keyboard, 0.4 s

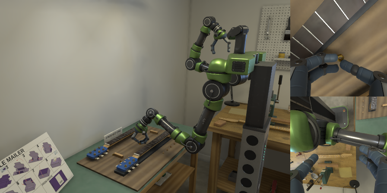R 556 125 1698, 12 98 -13, -81 17 56, 90, tips 0 -54 146, 12 53 147, -12 53 147. L -30 751 1455, -6 100 0, -99 -6 -15, 2, tips 0 11 128, 12 -10 131, -12 -6 130. Base. Camera 1672, 0 27 96, 100 -1 0

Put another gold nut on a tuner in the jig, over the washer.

L> a40 r15 s106 q1 x1
